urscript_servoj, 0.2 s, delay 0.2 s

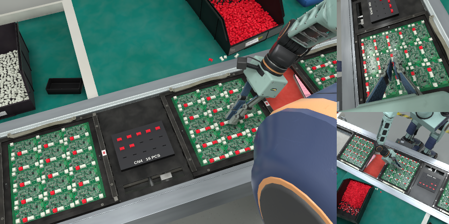R joints -1 43 2 99 35 53 50, 502 156 58, -15 48 -87, 96 30 0, 8. Torso joints 276. Base. Camera -141 300 898, 62 4 -78, -1 -100 -6
servoj([-0.0194, 0.7426, 0.0332, 1.7204, 0.6174, 0.9270, 0.8772])
rq_move(240)
set_torso([0.276])
set_base([0.000, 0.000, 0.0000])

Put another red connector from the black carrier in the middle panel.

servoj([-0.0811, 0.7147, 0.0041, 1.7440, 0.5802, 0.8770, 0.9348])
rq_move(244)
